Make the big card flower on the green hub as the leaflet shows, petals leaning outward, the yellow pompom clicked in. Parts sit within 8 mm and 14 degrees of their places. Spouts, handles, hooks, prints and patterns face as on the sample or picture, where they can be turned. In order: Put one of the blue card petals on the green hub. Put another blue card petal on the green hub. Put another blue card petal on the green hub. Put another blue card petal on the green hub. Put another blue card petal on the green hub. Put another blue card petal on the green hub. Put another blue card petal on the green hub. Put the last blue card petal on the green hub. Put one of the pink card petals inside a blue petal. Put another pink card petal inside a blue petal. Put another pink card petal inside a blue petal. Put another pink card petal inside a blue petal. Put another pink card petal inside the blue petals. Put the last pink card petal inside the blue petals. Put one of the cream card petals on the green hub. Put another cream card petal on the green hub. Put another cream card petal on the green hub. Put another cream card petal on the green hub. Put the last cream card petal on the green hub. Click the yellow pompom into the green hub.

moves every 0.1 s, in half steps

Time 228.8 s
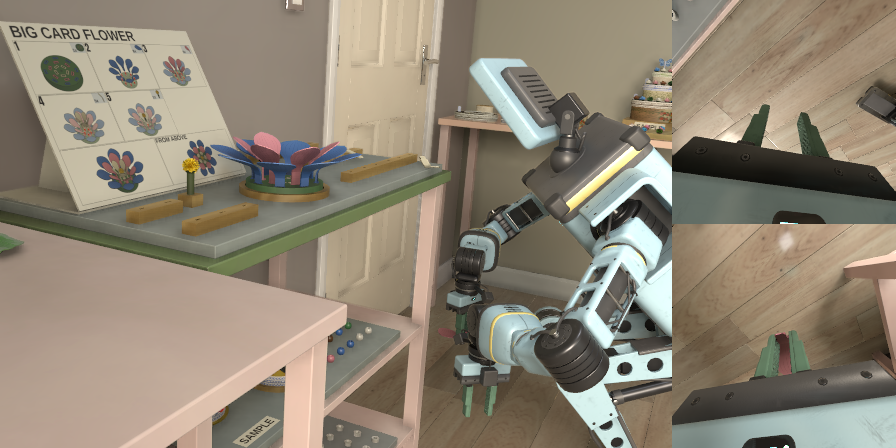C514 R595692717499600501427500432015e632628783 L587693610500600500598500522040e605623536

hold
L502498500
R502494500e502492502 L502494500e506500499
R502486500e504488500 L500486500e510498499
R500478500500500500497e506486499 L500480500e510492499
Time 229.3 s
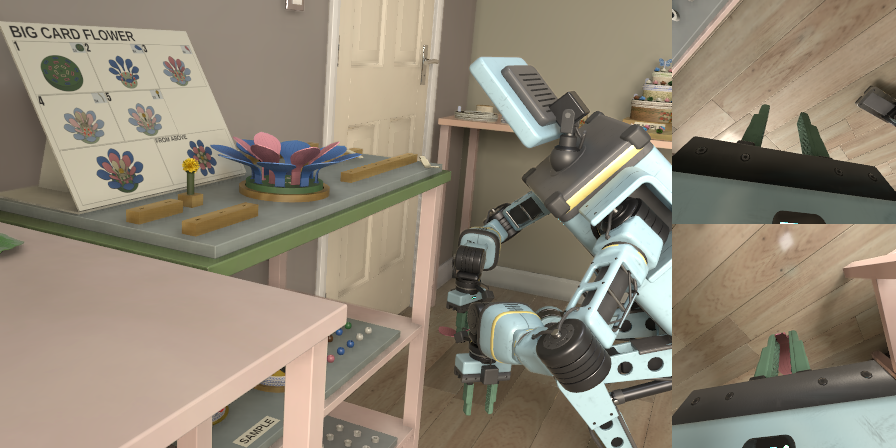C514 R595691717499600501427500432015e633627784 L587691610500600500598500522040e606623536

R500472500500500500497e506482499 L500472500e510484499
R500464500500500500497e508474499 L500462500e512476501
R500456500500500500497e508466497 L500454500e512470501
R498448500e506460499 L500448500e512464501
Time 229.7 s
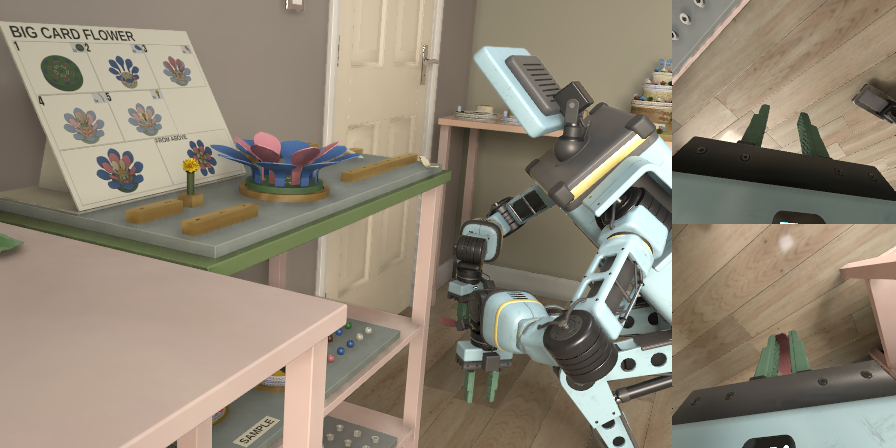C514 R595684717499600501427500432015e634621783 L587685610500600500598500522040e609618536

R498444500500500502497e506458499 L500446500e510462501
R498452500500500502497e508460497 L498452502e510462501
R500456500e508458497 L498456500e510460503
R500458500e507456495 L500458500e512458501
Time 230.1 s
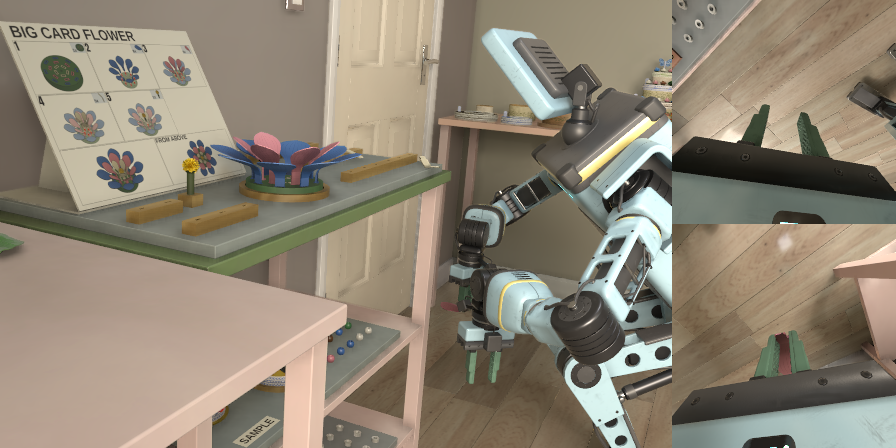C514 R595671717498600501427499432015e636612782 L587672610500600500598500522040e611610537

R500458500e509456495 L500458500e512456501
R500456500e509456495 L500458500e512456503
R498456500e507454495 L500456500e512454501
R500456500e507454495 L500454500e510454501
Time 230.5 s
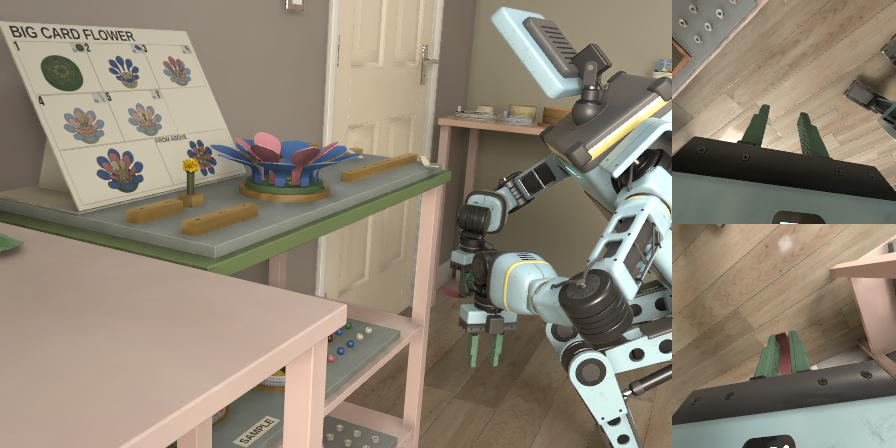C514 R595662717498600501427499432015e637602781 L587663610500600500598500522040e613600538

R500458500e509456495 L498458500500500502500e510456503
R500462500e509456495 L500462500e512458503
R500460500e507454495 L500458500e510456503
R500460500e507456495 L498458500e510456503
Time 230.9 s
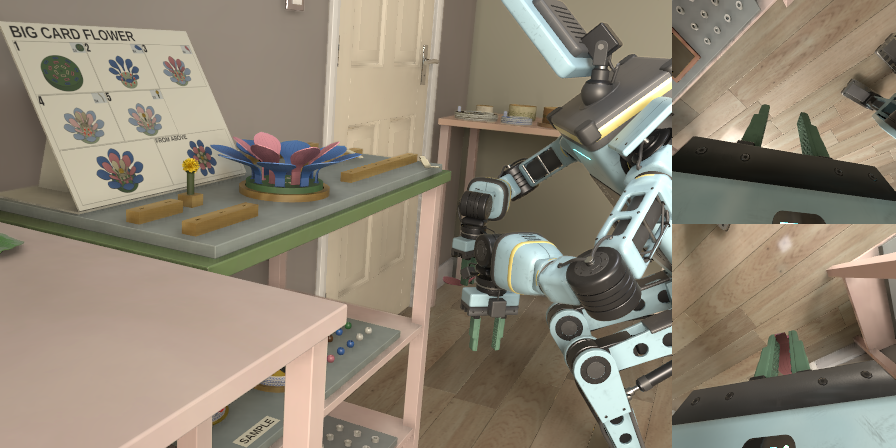C514 R595653717498600501427500432015e639592780 L587653610499600500598501522040e615590539

R500458500e507456495 L500458500e510456503
R500458500e507456495 L500460500e510456503
R500458500e507456495 L500458500e508456503
R500460500e507458495 L500460500e508458503
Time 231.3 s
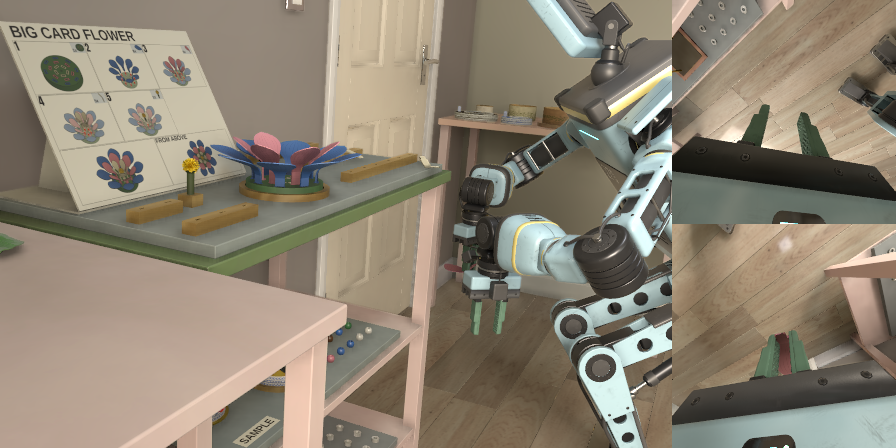C514 R595643717498600501427500432015e641582779 L587644610499600500598501522040e617580539

R498460500e506458497 L500460500e508460503
R500462500e504460496 L500462500e508460503
R500462500e504460496 L500462500e506460503
R500460500e504460496 L500460500e506460503
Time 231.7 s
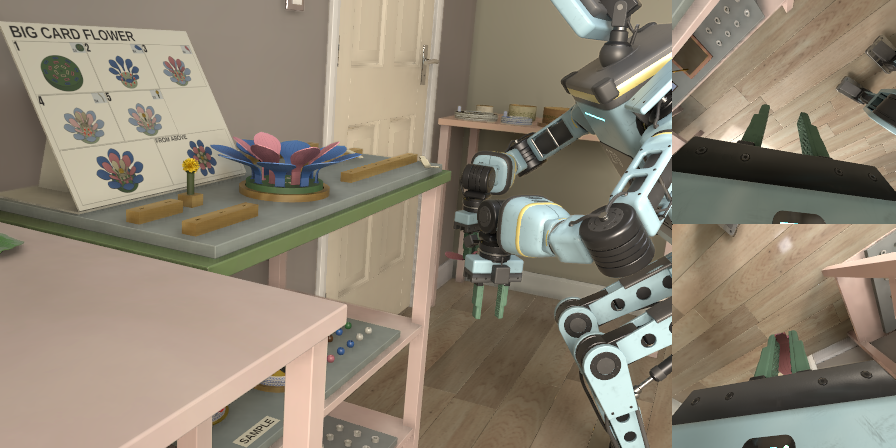C514 R595635717498600501427500432015e642573778 L587635610499600500598501522040e619572540

R500460500500500500497e504460496 L500460500e506460503
R500462500500500500497e504460496 L500462500e506460503
R500462500e504460496 L500462500e506462503
R500458500e504460496 L500458500502500498500e504460502
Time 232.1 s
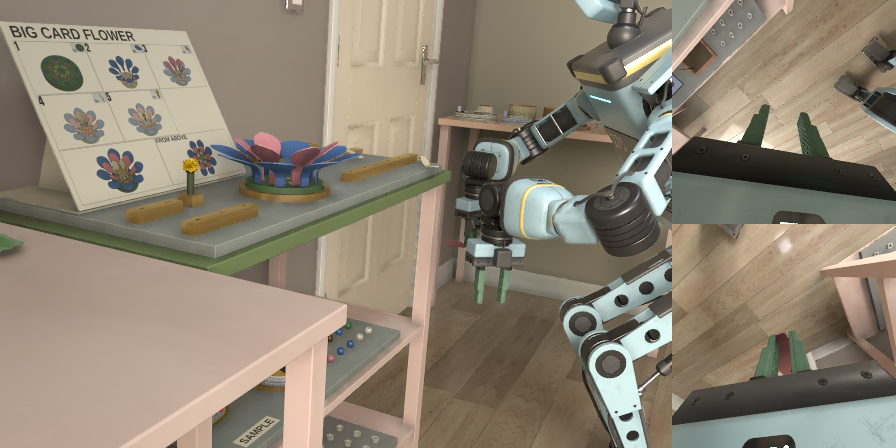C514 R595626717498600501427500432015e643564777 L587627610499600500598501522040e620563541

R500458500e504462496 L500458500e504462502
R500458500500500500497e502462498 L500458500500500500500e504462502
R500460500e502462498 L502460500e504464502
R500464500500500500497e504464496 L500462500e504464502
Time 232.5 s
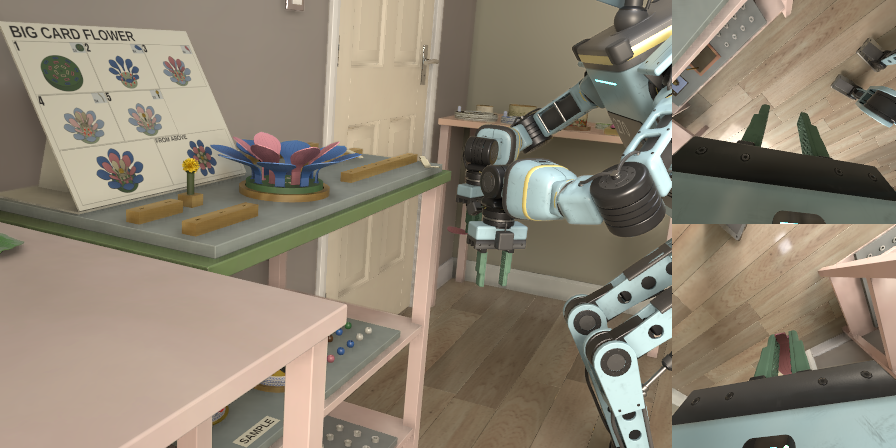C514 R595618717498600501427500432015e643556777 L587619610500600500598500522040e621554541

R500468500e505466494 L500468500e506466505
R502474500e505468494 L502476500e506468505
R502482500e504478496 L502484500500500498500e504480504
Re502492498 L502490500e504492502
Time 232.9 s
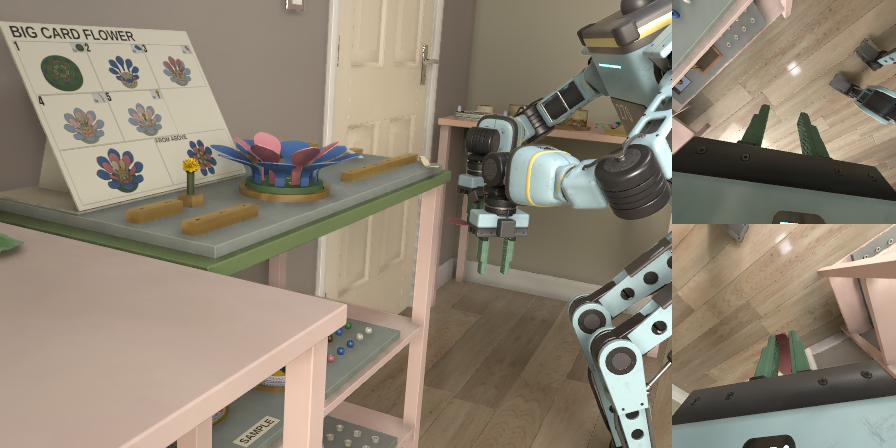C514 R595611717498600501427500432015e645550776 L587612610500600500598500522040e622548542

R500498500500500498500
R500498500 L500498500
R500496500500500500497
hold
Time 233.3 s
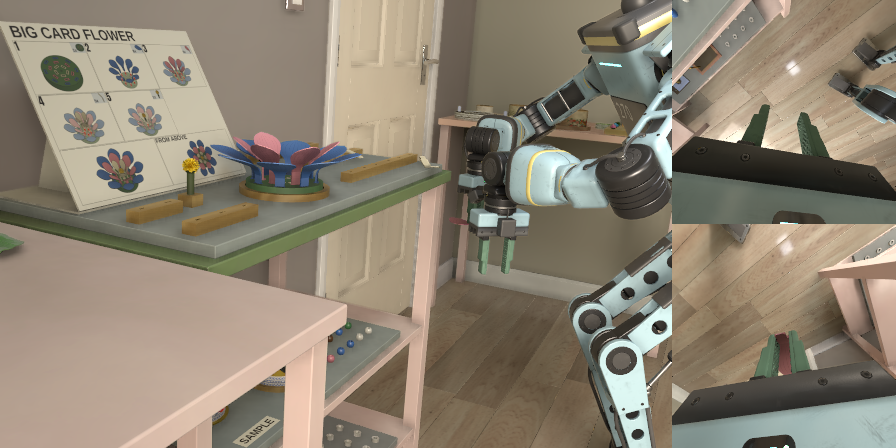C514 R595611717499600501427500432015e645549776 L587612610501600500598499522040e622548542

hold
hold
hold
R498494500500506500500 L498494500500508500500
R498486500500514500500 L498490500500516500500
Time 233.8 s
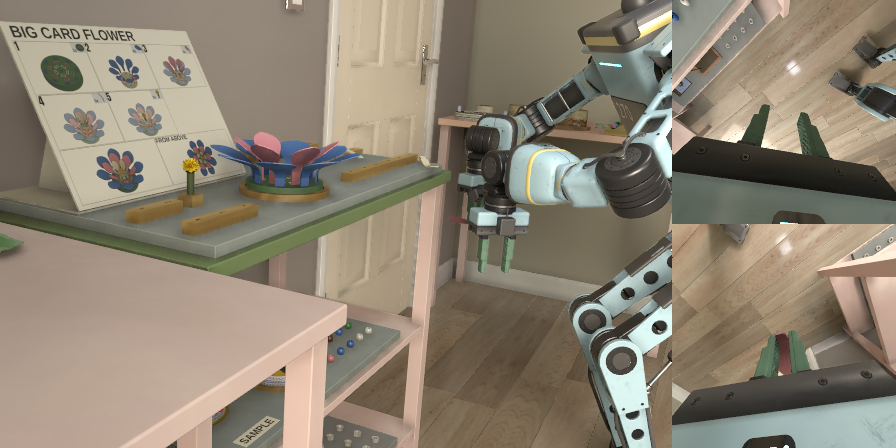C514 R595610717499600501424500435015e644549776 L587611610501600500598499518040e622548542

R498478498500520500500 L500484500500522500500
R500470498500526500497 L500476500500526500500
R498458498500530500497 L498468500500532500500
R498450500500532500497 L498462500500536500500
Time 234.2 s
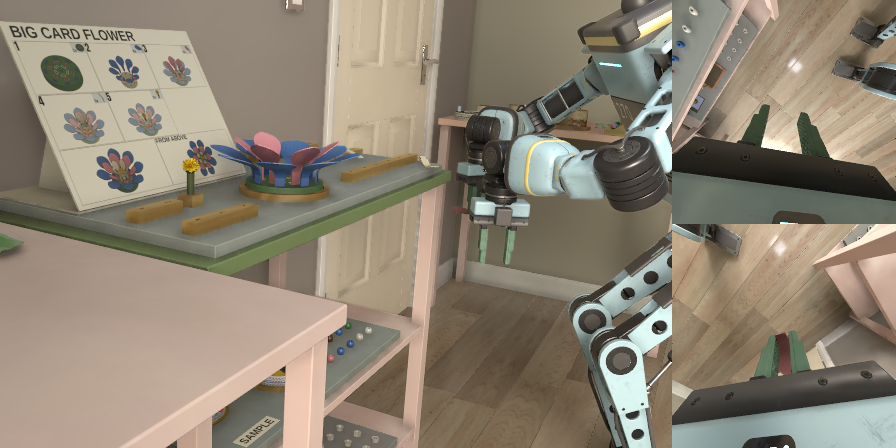C514 R595604717499600501414500449015e644549776 L587606610501600500600499500040e620545541

R496442498500534500497 L498456500500538500500
R496438498500536500497 L498454500500538500500
R496438498500536500497 L496452498500538500500
R496436498500536500500e480480502 L496450500500538500500
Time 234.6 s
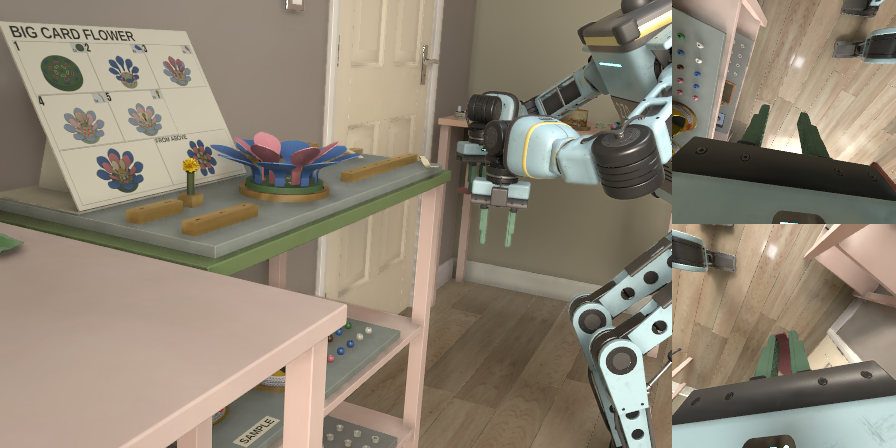C514 R594591716499600501404499473015e642547776 L586596609500600500596500471040e618540539

R496436498500536500500e473464509 L498450500500536500500
R496436498500536498500e469452513 L498452500500536500500
R496438498500536498500e469448513 L498452500500538500500
R496438498500536500500e473444513 L496450500500538500500
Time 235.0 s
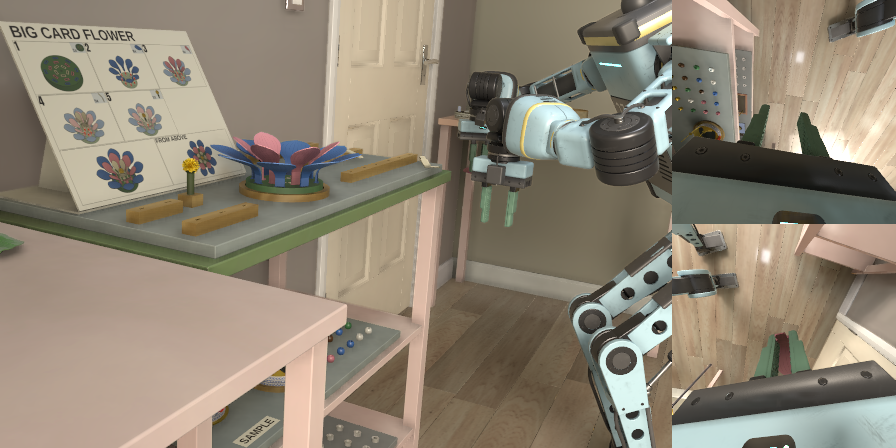C514 R593575716499600501400499504015e635538778 L586584609500600500581500442040e615534538

R498438498500536500500e475442511 L496450500498538500500
R496438498500536500500e475440510 L498450500500538500500
R496438498498536500500e477440508 L498452500500538498500
R496438498498536500500e479438506 L496452500500538500500
